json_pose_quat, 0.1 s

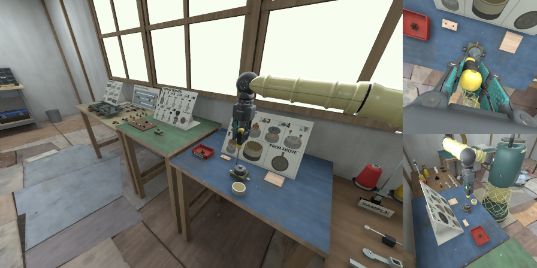R 759 -147 228, 0 0 -100, -61 -80 0, 31. Base. Camera 142 4 552, 89 4 -46, 5 -100 0
{"arm": {"position": [0.759, -0.147, 0.228], "rotation": [0.001, -0.947, 0.320, 0.001], "gripper": 0.031}, "base": [0.000, 0.000, 0.000]}

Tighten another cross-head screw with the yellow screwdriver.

{"arm": {"rotation": [0.001, -0.948, 0.319, 0.001], "gripper": 0.022}}
